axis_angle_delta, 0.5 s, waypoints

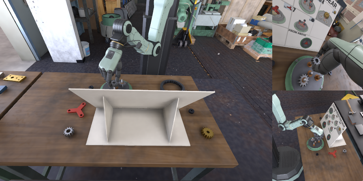R 505 -235 96, 0 0 -100, 92 -40 0, 19, tips 19 29 148, 20 81 150, 8 54 76, -14 52 68. Base. Camera 1006 -88 511, -74 -5 -68, -9 99 4

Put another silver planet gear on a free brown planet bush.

position: 0.1 0.1 -0.7; rotation: 0.06 0.00 -1.00 1.4; gripper: 0.3; thumb: 0.1 1.5 -0.4; index: 0.2 -1.4 -0.3; middle: 0.0 -0.1 0.1; ring: 0.0 0.0 0.0
base: 0.0 0.0 0.0
